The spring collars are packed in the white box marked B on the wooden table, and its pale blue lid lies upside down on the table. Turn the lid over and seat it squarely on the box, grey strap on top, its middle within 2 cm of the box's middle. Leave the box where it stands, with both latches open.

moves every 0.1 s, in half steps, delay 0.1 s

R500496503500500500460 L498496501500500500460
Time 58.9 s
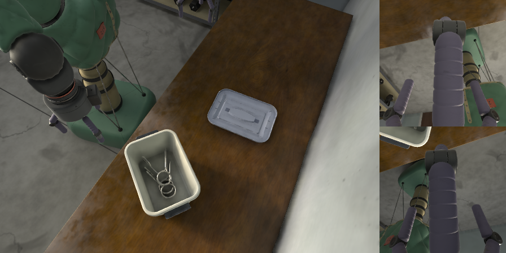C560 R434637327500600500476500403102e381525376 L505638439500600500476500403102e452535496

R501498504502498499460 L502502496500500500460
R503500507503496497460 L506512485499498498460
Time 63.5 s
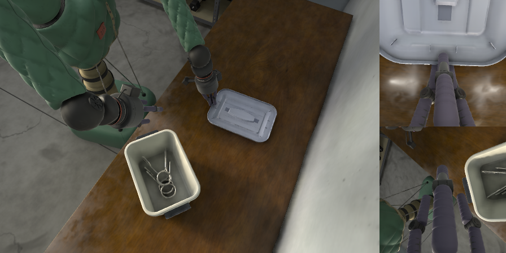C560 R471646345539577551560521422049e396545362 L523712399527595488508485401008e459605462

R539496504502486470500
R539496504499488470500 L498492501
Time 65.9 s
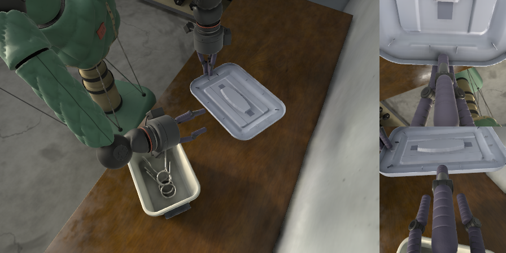C560 R505644337577534554563447443049e408570354 L514649385509599486459490409006e454568461

hold
R509498511499500498500
R522504521
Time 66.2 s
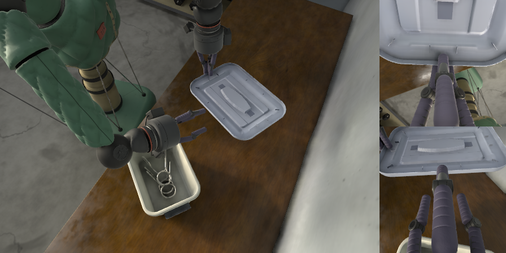C560 R505644337577534554563447443049e408570354 L514649385509599486459490409006e454568460

R542512536497500497500
R553518544497500497500 L498496504497500500500
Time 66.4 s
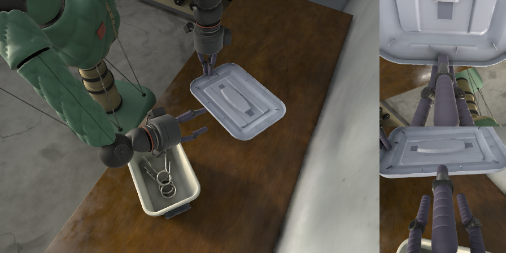C560 R506645338577534554563447443049e409571355 L514649385509599486459490409006e454568460

R553518544
R546514538497500497500
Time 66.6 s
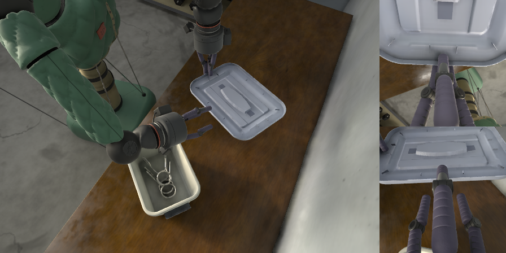C560 R510647341578533554562446443049e411572356 L514649385509599485459490409006e454568461

R531508526 L498494504499500498500
R517504515499500498460
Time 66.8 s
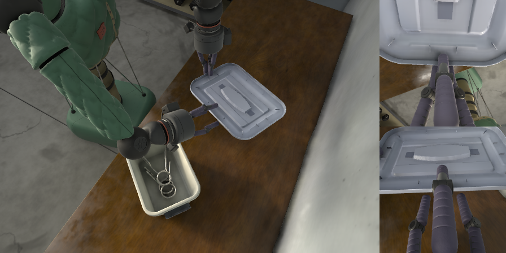C560 R516649345578533554562445444049e415575357 L514649385508599485459490409006e454568461

R506500508500500500460 L497496503
R502498506500500500460 L497496503
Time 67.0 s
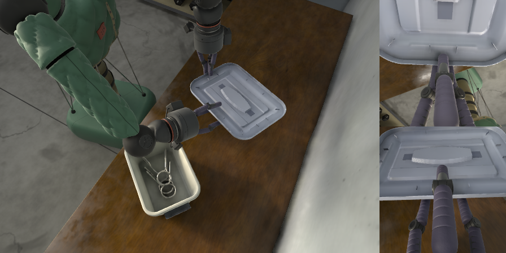C560 R517649346578533554562445444049e415575358 L514649385509598485459490409006e454568461

R501496504500500500460
R500496503500500500466
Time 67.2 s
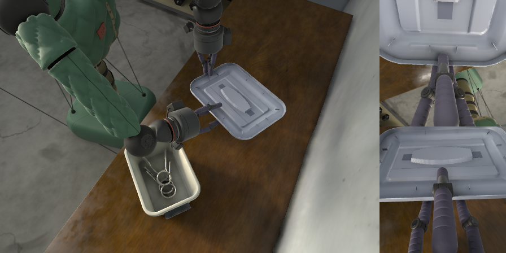C560 R517649346578533554562445444034e416575358 L514649385509598485459490409006e454568461

hold
R497496503 L500496503499500498526
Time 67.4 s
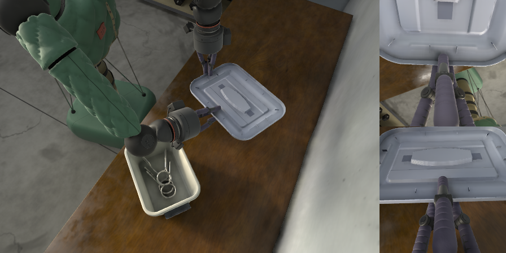C560 R518649346578533554562445444016e416576358 L514649385509599485459490409006e454568461

L500494503
hold
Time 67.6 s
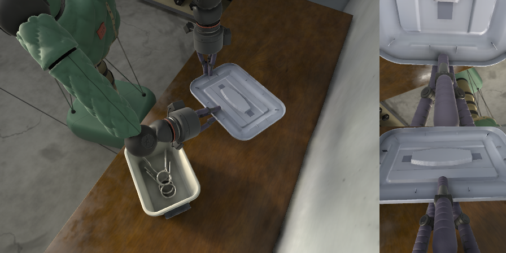C560 R518649346578533554562445444016e416576358 L514649385509599485459490409006e454568461

hold
R498496504
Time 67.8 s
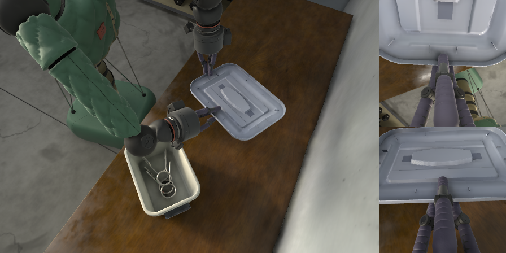C560 R518649346578533554562445444016e416575358 L514649385509599485459490409006e454568461

hold
hold
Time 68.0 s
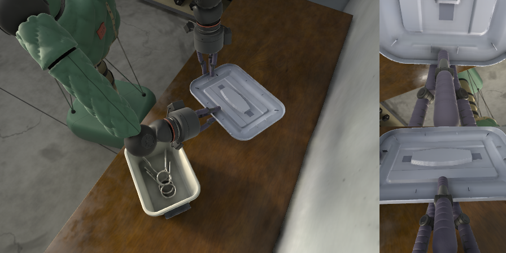C560 R517650346578533554562445444016e416575358 L514648385509598485459490409024e454568461

hold
hold
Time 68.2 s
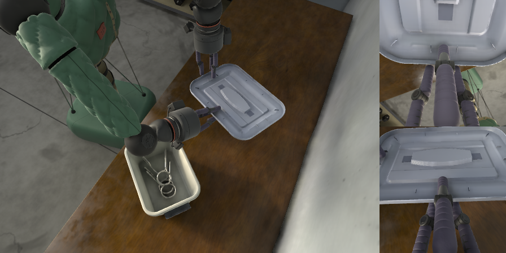C560 R518649346578533554562445444016e416575358 L514649385509598485459490409032e454568461

hold
L497492505
L495482507
L492468509
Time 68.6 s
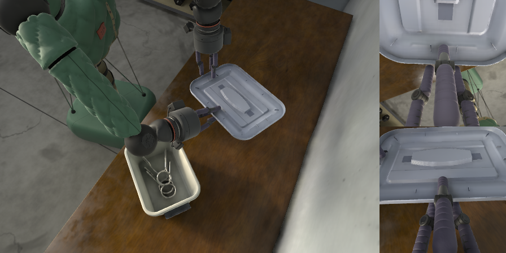C560 R518649346578533554562445444016e416575358 L514648385509598485459490409032e454567461

L484446518500502500500
R497494503503502500500 L474428528501506502500
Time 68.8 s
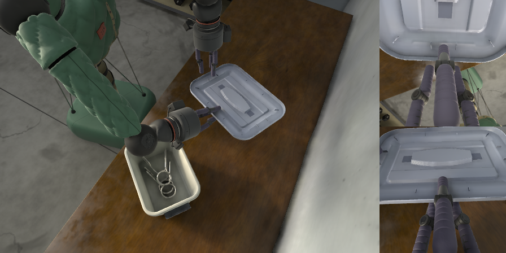C560 R518649346578533554562445444016e416575358 L513645386509598485459490409032e454564462

R497494503515508509500 L460420537504518502500
R497494503532514521500 L449422539508528501500
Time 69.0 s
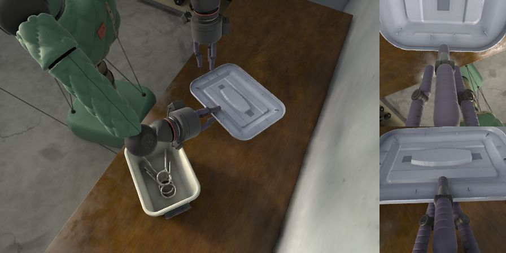C560 R518649346578533554562446443016e416575358 L512640388509598485457490410032e453561464

R498496501556524537500 L441432532511536501500
R498496501577532551500 L438442524512540503500
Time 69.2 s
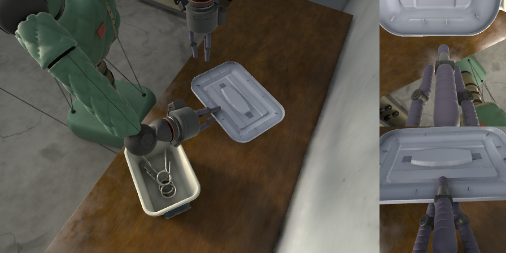C560 R517649346578533553563456436016e416575358 L507634391508599486450492414032e451554467

R500496503594540563500 L434454514514542504500
R498496504602542569500 L431462507514542504540
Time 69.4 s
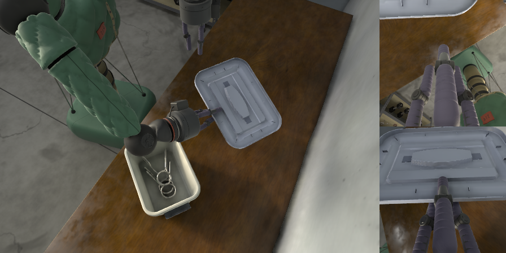C560 R517650346578533553561482422016e416575358 L502629393506599489440495420032e449549468

R498494504607544573500 L431468497512542503540
R498496504609546574500 L429470488511540504540
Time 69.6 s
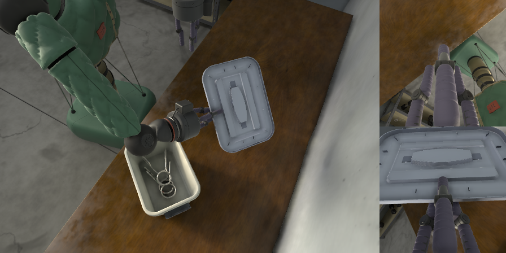C560 R518649346578533553550519415016e416575357 L497626393503600493431497428032e446546468

R498494501610546573500 L431474481510536502540
R498496501610546573500 L434478476508532504540
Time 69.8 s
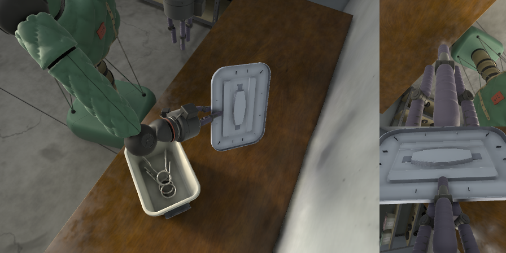C560 R518649346578533553531554422016e416574357 L491624391502600495423499437033e444544467

R498494501610546573500 L446484477507524502540
R498494501609546574500 L459490481504516502540
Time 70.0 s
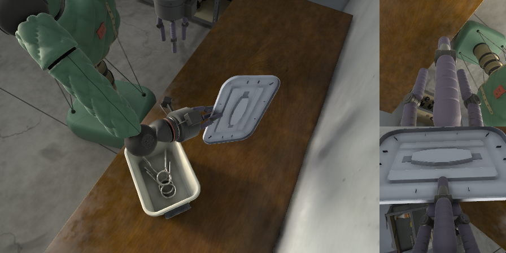C560 R518650346578533554507580441016e416574357 L486622389501600498417499444063e441543465

R498494504607546573500 L476492489503508500531
R498496504603544571500 L488494497
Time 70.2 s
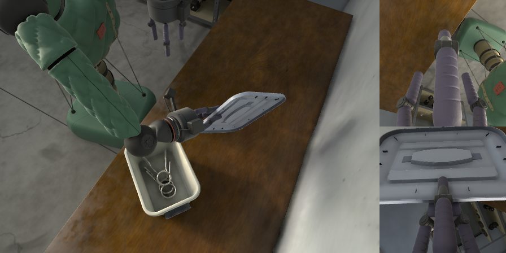C560 R518649346578533554482593469016e416574357 L482622387500600499415500448072e439544463

R498496504598542568500
R496494501588538558500
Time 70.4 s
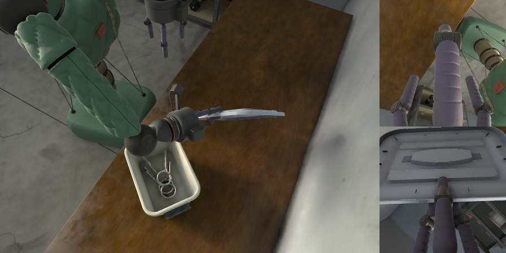C560 R518650346578533554460592501016e416574357 L482622387500600500414500448094e439544463

R480494491563528540500
R461494477539518520500
